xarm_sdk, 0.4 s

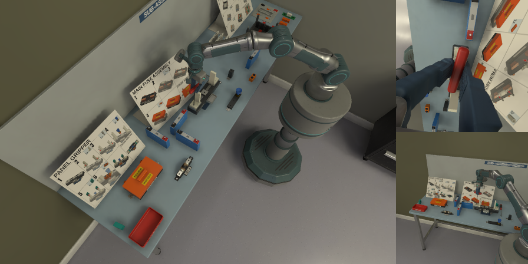R 477 584 258, -1 0 -100, 99 14 -1, 17. Base. Camera -131 1174 1334, 32 -35 -88, -66 -75 6
arm.set_servo_cartesian([477.3, 584.2, 258.4, -179.6, 0.1, 97.8])
arm.set_gripper_position(157)
base.move(0.0, 0.0, 0.0)

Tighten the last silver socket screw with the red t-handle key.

arm.set_servo_cartesian([465.2, 578.9, 277.3, -179.5, 0.3, 98.7])
arm.set_gripper_position(0)
base.move(0.0, -0.1, 0.0)
